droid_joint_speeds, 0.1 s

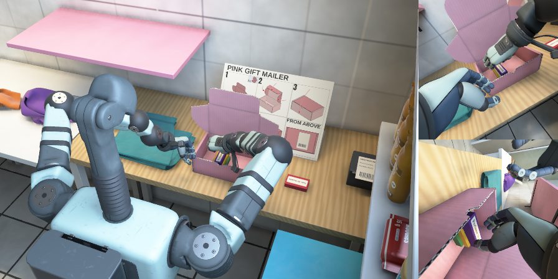R joints 112 17 37 82 -4 -9 -111, 632 -31 876, 57 4 -82, -2 100 4, 36, tips 12 15 105, 18 63 105, 4 63 106, -10 63 102. L joints 114 32 68 116 49 19 3, 508 32 926, -2 -43 -90, -100 -5 5, 19, tips 13 -24 104, 17 -55 105, 3 -55 105, -11 -55 102. Torso joints 672. Base. Camera -437 -436 1920, 70 29 -65, 36 -93 -3

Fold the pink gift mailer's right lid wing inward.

[0.21, 0.24, 0.08, 0.09, 0.01, -0.24, 0.26, 0.56, 0.000, 0.000, 0.000, 0.000, 0.000, 0.000, 0.000, 0.000, 0.000, 0.000, 0.000, 0.000, 0.00, -0.01, 0.00, -0.01, 0.00, 0.00, 0.01, 0.76, 0.000, 0.000, 0.000, 0.000, 0.000, 0.000, 0.000, 0.000, 0.000, 0.000, 0.000, 0.000, 0.000, 0.000, 0.000, 0.00]
